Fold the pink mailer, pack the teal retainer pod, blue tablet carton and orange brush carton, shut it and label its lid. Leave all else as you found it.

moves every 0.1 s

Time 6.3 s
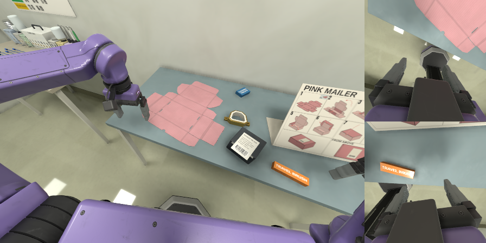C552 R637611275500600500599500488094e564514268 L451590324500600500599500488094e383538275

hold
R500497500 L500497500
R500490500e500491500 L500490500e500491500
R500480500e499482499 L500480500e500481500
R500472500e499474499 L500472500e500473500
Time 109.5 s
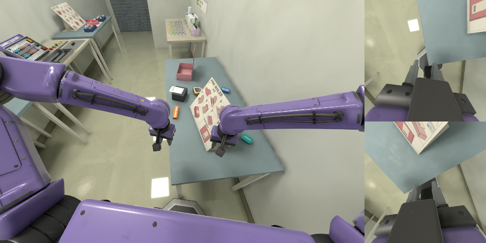C552 R537630312502600505597500475034e595529270 L477630319501600505597500475034e412527292

hold
hold
R522505501501493500500 B500500500
R544510502501486500506e538519481
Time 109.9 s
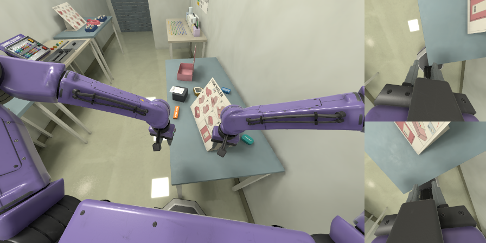C552 R540631313502600505598500478034e596529270 L477630319501600505597500475034e412527291

R563515503501480501500e553529470
R569517504501478501510e555535465
R571517504502477500500e551538461
R569518505502477500507e545540460
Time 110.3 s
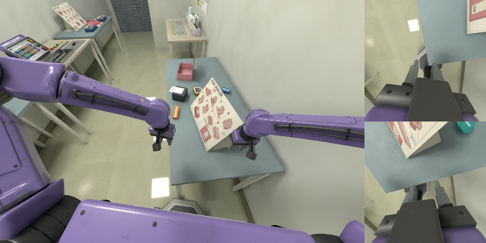C552 R562636314498600507600501503053e613540260 L477630319501600505597500475034e411527291

R567519509502477499500e538540463
R566521514502478499506e529538469
R564524520502478499500e520534480
R562526526502478500507e512528491
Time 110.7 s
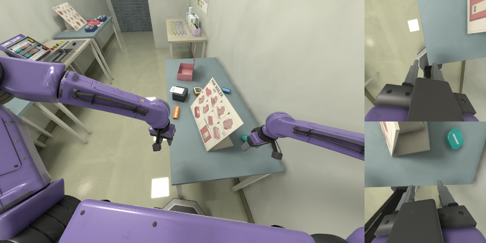C552 R583643319496600509596501528066e624553249 L477630319501600505597500475034e412527292

R558528532501478500500e505522505
R554529537502478500507
R550530541502479499500
R546531545502480499506
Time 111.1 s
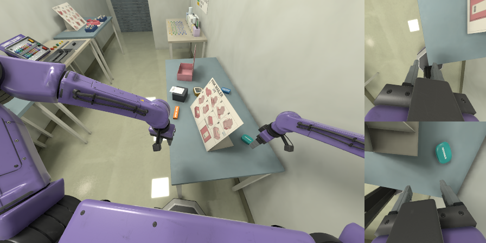C552 R600653330493599508586501550079e625559252 L477630319501600505597500475034e412527292

R540533549502482499500
R533534553502485500505
R519536557502489500500
R505534557
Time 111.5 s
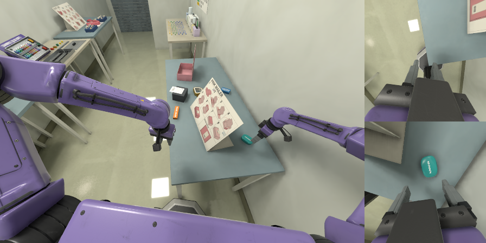C552 R611664347492599508577501564084e618566268 L477630319501600505597500475034e412527292

R496525543
hold
R496504509502500500500
hold
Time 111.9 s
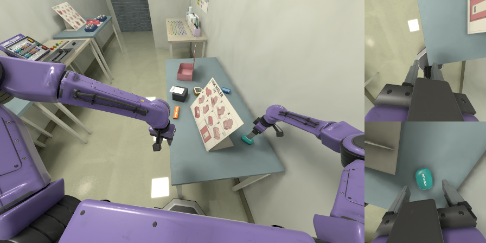C552 R610669355492599508576501565084e611572277 L477630319501600505597500475034e412527291

hold
hold
R500500502
R500502501
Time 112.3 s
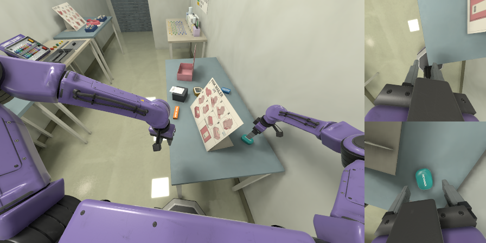C552 R610669355492599509576500565084e611572277 L477630319501600505597500475034e412527291

R499516500500499500500e498511503
R498531499500497500500e494522506
R497545499500496499500
R497548499500496499500
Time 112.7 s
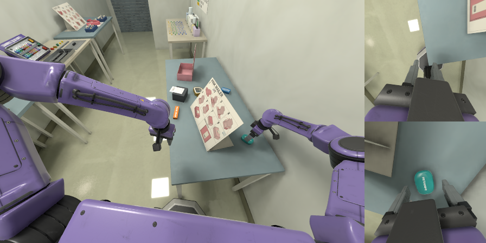C552 R609678355492599509574500567084e610577279 L477630319501600505597500475034e412527292

R497539500
R498526500
R499512500
hold
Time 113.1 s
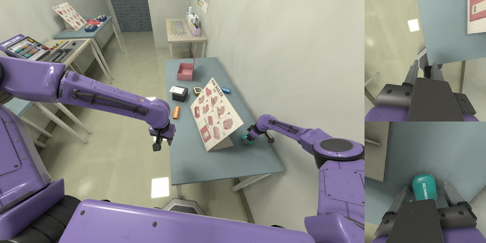C552 R608687355492599509573500568084e606584282 L477630319501600505597500475034e412527291

hold
R500500500500500500495
hold
R500500500500500500495
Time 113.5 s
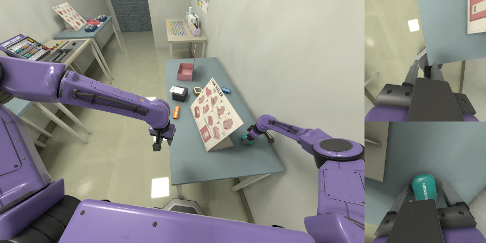C552 R608687355492599509573500568077e606585282 L477630319501600505597500475034e412527291

R500500500500500500495
R500500499500500500495
R500500500500500500495
R500500500500500500495
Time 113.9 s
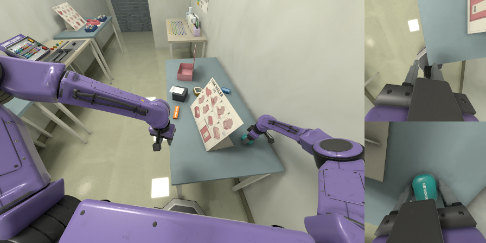C552 R608687355492599509573500568067e606585282 L477630319501600505597500475034e412527292

R500500500501500500495
R500500500500500500495
R500499499500500500495
R500499500500500500495
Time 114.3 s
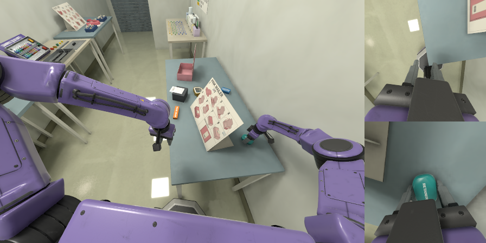C552 R608687355492599509573500568057e606585282 L477630319501600505597500475034e412527292

R500500500500500500495
R500500500500500500495
hold
R499498500500500500495
R500490500
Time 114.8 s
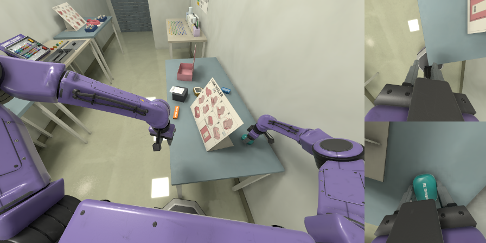C552 R608687355492599509573500568056e606584282 L477630319501600505597500475034e412527291

R500480500
R500464500
R500452497e517469486
R503448482
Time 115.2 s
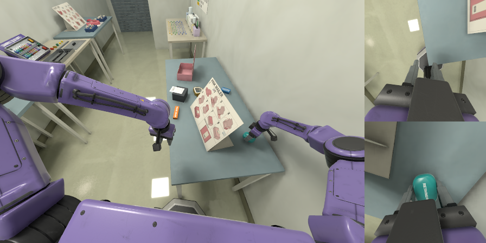C552 R608678355492599509573499568056e609578279 L477630319501600505597500475034e412527291

R504452464499501500500
R497460449499505500500
R485467443499509501500
R471473443498514501500e523475453
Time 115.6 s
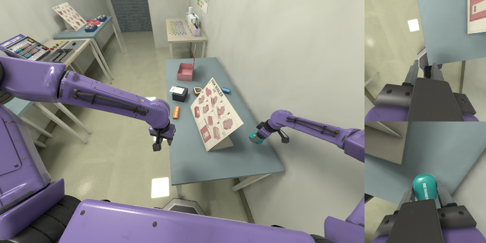C552 R608664342493599510576499565056e620565265 L477630319501600505597500475034e412527292

R461478446498518500500e517481459
R454482449497520500500e511485468
R450485453497520500500e506485477
R446487456497520500500e501485488
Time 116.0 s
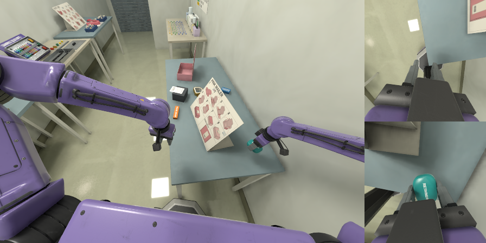C552 R595657325495599510588500548056e625559253 L477630319501600505597500475034e412527291

R444489459498519500500
R440491463498519500500
R438493467498518500500e484479521
R436496471498517500500e477477531
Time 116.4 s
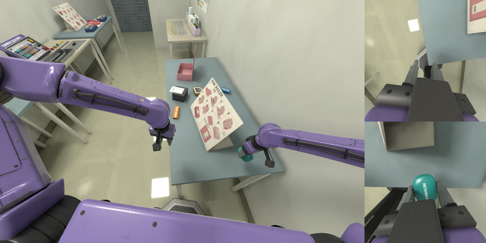C552 R576654313498600509596500528056e622553255 L477630319501600505597500475034e412527292

R434497474498516500500e471477538
R434498475498515500500e464478543
R433497475498515500500e458480545
R433497476499515500500
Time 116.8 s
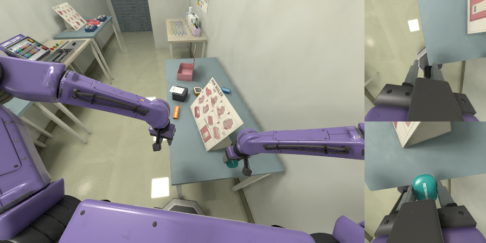C552 R555653305500600507599499510056e611545268 L477630319501600505597500475034e412527291

R433497476499515501500
R433498476499515501500e443486540
R436498477499514501500e443490534
R454499482499510501500e458495523
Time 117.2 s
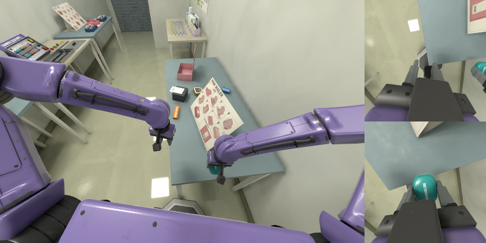C552 R534652297501600506600499493056e593540281 L477630319501600505597500475034e412527292

R474499489499506501500e477498512
hold
hold
hold
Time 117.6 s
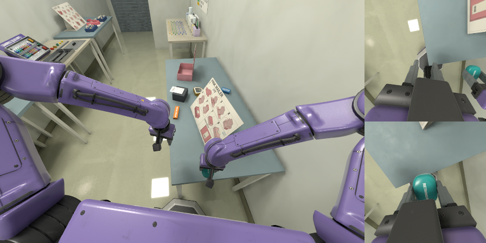C552 R527652294501600505599500488056e587539284 L477630319501600505597500475034e412527292

hold
hold
R499500501
R499499502
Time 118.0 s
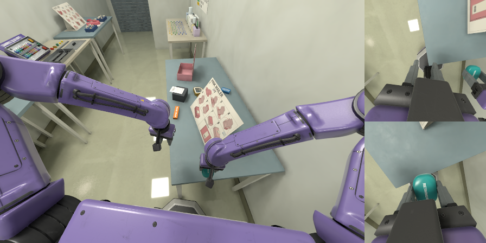C552 R527652294501600505599500488056e588539284 L477630319501600505597500475034e412527292

hold
hold
hold
hold
B500500502
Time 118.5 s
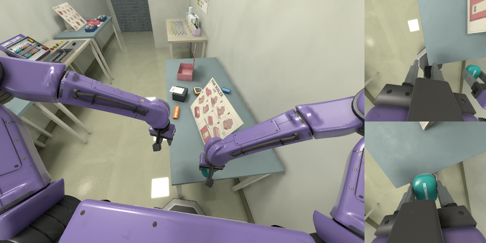C552 R527652295501600505599500488056e587539284 L477630319501600505597500475034e412527292

B498500507
B497500515
B495500525
B493500534
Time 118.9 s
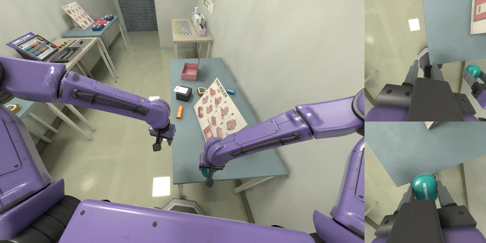C552 R527652295501600505599500488056e588539283 L477630319501600505597500475034e413527293

L498500499 B491500542
R498499499 B490500549
B488499557
R499500500 B486499563
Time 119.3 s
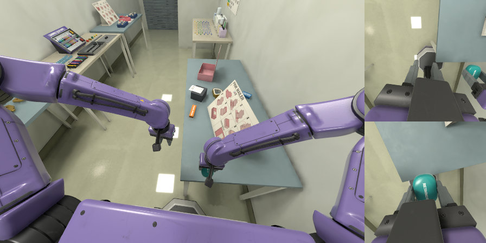C552 R526652295501600505599500488056e588539283 L477630318501600505597500475034e413527294

B485499569
B484499574
L499499500 B483499580
B482499583
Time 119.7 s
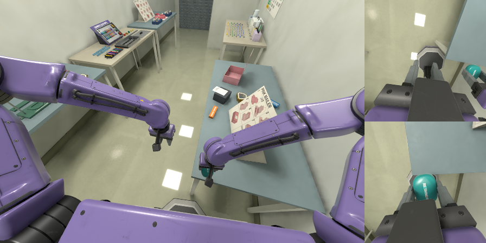C552 R526652295501600505599500488056e589539283 L477630319501600505597500475034e414527294

B482498587
B481498589
L500500499 B481498591
B481498590
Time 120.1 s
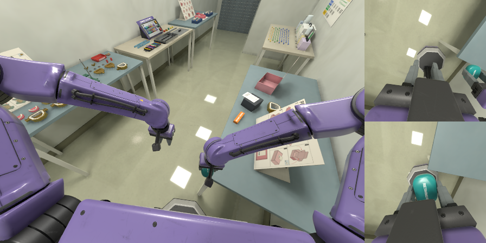C552 R527652295501600505599500488056e589539282 L477630319501600505597500475034e414527295

R500499500 B481498591
B481498589
B481498586
B482498583
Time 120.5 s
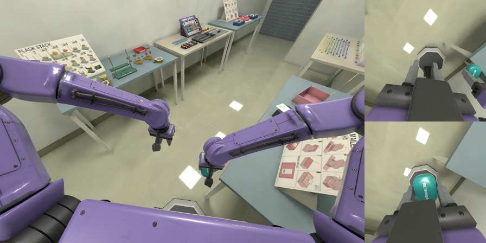C552 R526651295501600505599500488056e589539283 L477630318501600505597500475034e414527295

R500500499 B483498580
B484498575
B485499570
R501500500 B486499564
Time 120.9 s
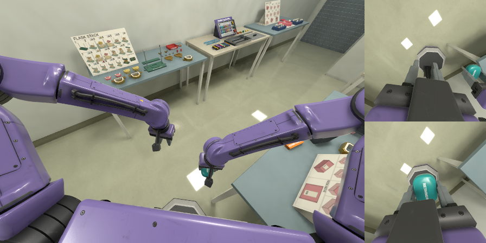C552 R526652295501600505599500488056e588539283 L477630319501600505597500475034e414527294

L501500500 B488499558
B489499551
B491499544
R501500500 B492499536
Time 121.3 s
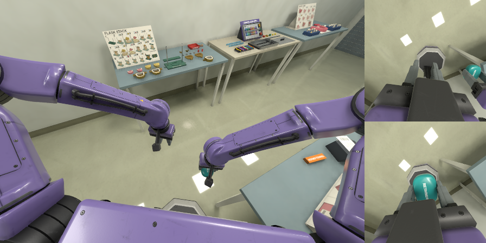C552 R527652295501600505599500488056e588539284 L477630319501600505597500475034e413527293

L501500500 B494499528
B496499519
L502500500 B498499511
R501500500 L502500501 B503499502
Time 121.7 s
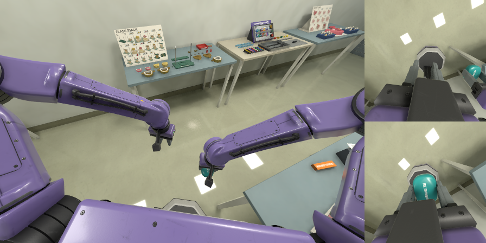C552 R527652295501600505599500488056e587539285 L477630319501600505597500475034e412527292

B514499493
B530499484
B545499480
B555499476
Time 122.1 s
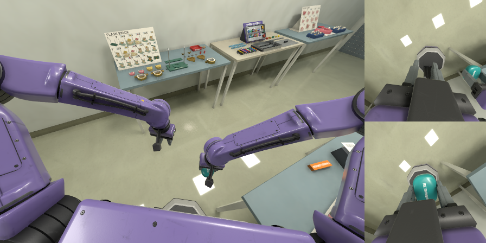C552 R527651295501600506599500488056e586539284 L477630319501600506597500475034e411527290

R501502505 B561498472
B561498469
L501499498 B557498472
B547499478
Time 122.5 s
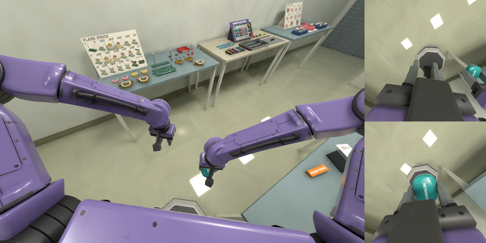C552 R527652295501600505599500488056e586539282 L477630318501600505597500475034e411527287

B534499484
B518500493
hold
L498498495 B500500500
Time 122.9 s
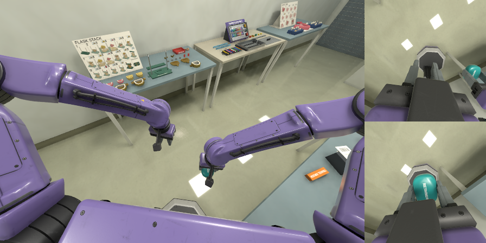C552 R527652295501600505599500488056e587539283 L477630318501600505597500475034e412527291

B501500496
B503500495
R501501503500500500500 B504500495
B505500496
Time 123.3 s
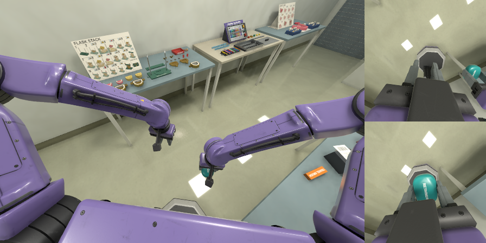C552 R527652295501600505599500488056e586539284 L477630318501600505597500475034e412527291

B506500496
B507500497
B507500497
B508500496
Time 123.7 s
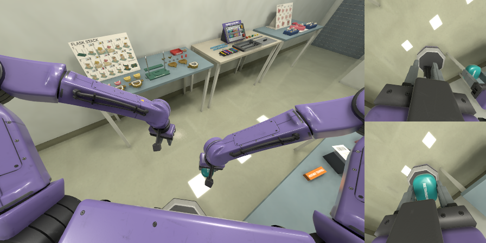C552 R527651295501600506599500488056e587539285 L477630319501600505597500475034e412527291

B509500495
B510500495
B510500495
B510500495
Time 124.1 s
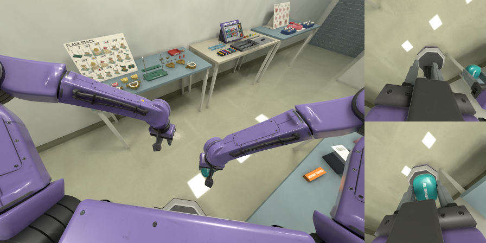C552 R527652295501600505599500488056e586539284 L477630319501600505597500475034e412527291

B511500494
B512500494
B512500494
B511500494
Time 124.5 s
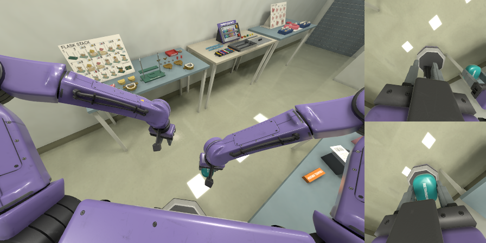C552 R527652295501600505599500488056e586539284 L477630319501600505597500475034e412527291

B511500494
B512500494
B512500494
B511500494
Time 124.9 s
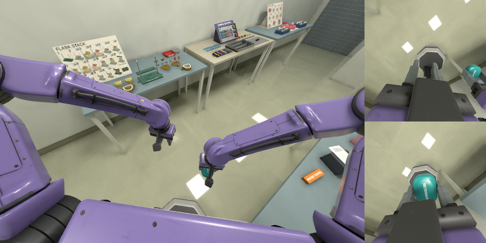C552 R527652295501600505599500488056e587539284 L477630319501600505597500475034e412527291

B511500494
B510500494
B510500495
B509500495
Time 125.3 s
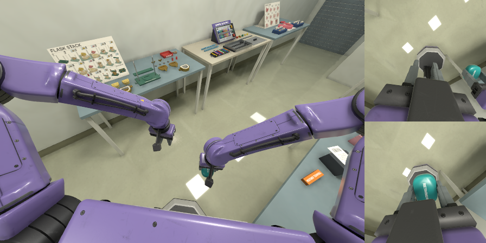C552 R527652295501600505599500488056e587539284 L477630319501600505597500475034e412527291

B509500495
B508500495
B507500496
B506500497
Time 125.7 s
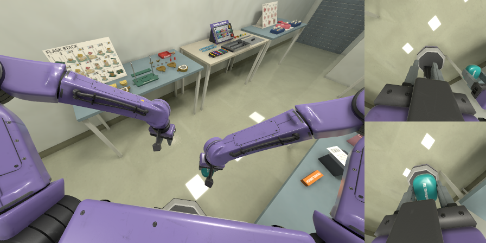C552 R527652295501600505599500488056e587539284 L477630319501600505597500475034e412527291

B506500497
B505500497
B504500497
hold
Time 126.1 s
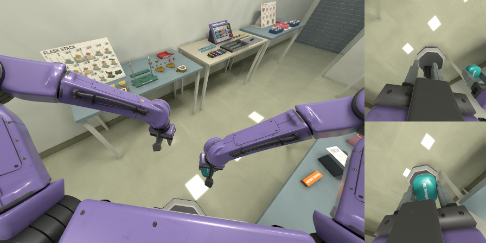C552 R527652295501600505599500488056e587539284 L477630319501600505597500475034e412527291

hold
hold
hold
hold
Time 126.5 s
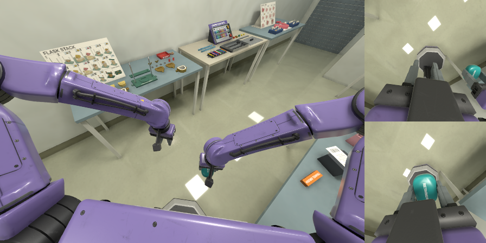C552 R527652295501600505599500488056e587539285 L477630319501600505597500475034e412527292

hold
hold
hold
hold
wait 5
